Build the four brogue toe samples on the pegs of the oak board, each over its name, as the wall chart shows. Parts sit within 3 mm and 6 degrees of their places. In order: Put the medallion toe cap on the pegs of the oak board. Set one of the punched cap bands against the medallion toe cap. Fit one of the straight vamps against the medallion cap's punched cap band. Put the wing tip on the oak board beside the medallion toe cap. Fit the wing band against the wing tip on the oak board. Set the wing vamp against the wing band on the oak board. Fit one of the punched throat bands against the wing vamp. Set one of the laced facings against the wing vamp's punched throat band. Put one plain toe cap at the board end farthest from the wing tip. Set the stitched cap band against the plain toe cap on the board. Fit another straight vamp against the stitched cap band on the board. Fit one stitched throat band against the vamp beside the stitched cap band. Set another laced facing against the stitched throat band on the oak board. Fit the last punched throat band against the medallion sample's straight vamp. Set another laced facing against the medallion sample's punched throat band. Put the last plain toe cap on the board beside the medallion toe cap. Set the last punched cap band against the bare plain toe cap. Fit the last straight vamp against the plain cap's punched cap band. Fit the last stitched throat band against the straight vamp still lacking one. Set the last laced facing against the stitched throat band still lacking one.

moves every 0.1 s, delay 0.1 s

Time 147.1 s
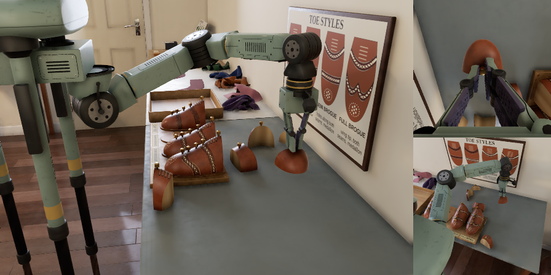C523 R553595462502600500400502492009e492545525

R456475540500522502500
R457474540501522501500
R457475539501521501500
R457476540500521501500
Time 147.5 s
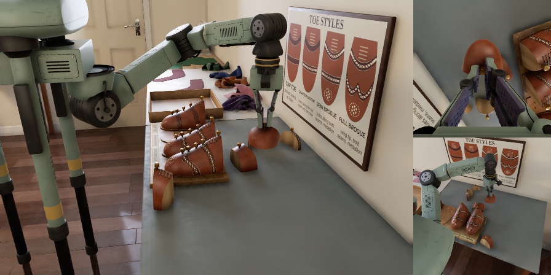C523 R535585479501600500403501523009e478542544

R456477540500522502500e459498533
R456482541501523502500e457501531
R455489541501523501500e457509531
R454495543500523501500e453515532
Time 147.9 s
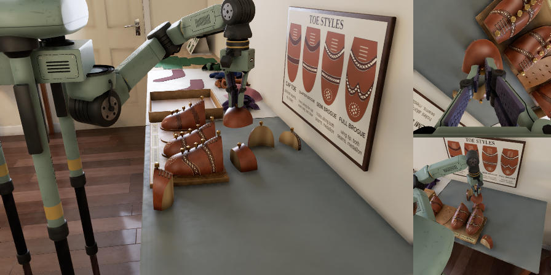C523 R516577495501600500415501552009e461541558

R454498544500524501500e442505527
R453500543500524502500e437503522
R453501542500523502500e435504517
R454508542500523501500e428503511
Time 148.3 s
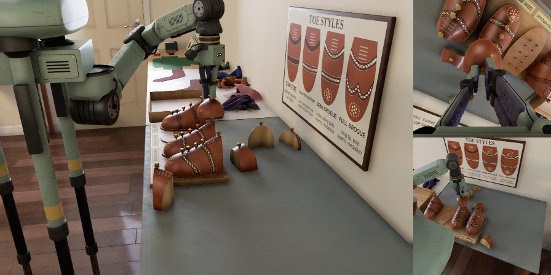C523 R497576513501600500437501578009e438545570

R457517540500522501500e426504506
R460527537500521501500e431509501
R463535534500519501500e434513497
R466539531501517501500e442518495
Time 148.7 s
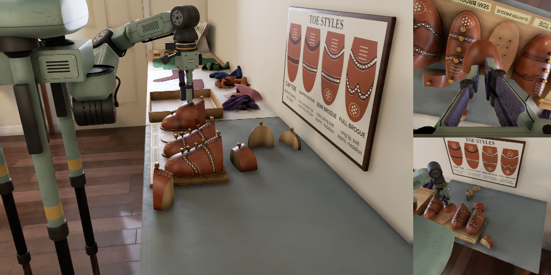C523 R479585529500600500464501593009e407548573

R469539528501515500500e448518491
R477535521500512500500e460517492
R485527513500507500500
R493517506500504500500
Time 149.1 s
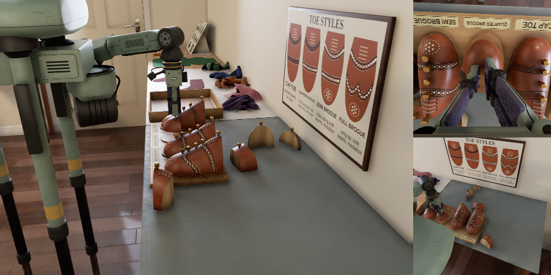C523 R467600540500600500483501599009e385556570

R498508502
hold
hold
hold
R500500501
